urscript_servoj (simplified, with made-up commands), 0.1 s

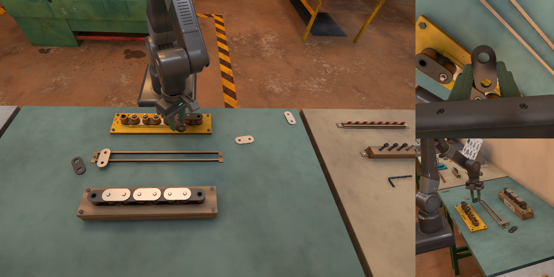R joints -24 18 114 0 48 -23, 379 71 93, 0 0 -100, 74 -68 0, 33. Torso joints 441. Base. Camera 837 140 626, -60 5 -80, 2 100 5
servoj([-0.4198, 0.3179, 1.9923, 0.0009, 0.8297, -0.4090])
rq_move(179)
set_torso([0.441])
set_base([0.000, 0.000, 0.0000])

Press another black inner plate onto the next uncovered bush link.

servoj([-0.3698, 0.2731, 2.0403, 0.0012, 0.8270, -0.6162])
rq_move(255)
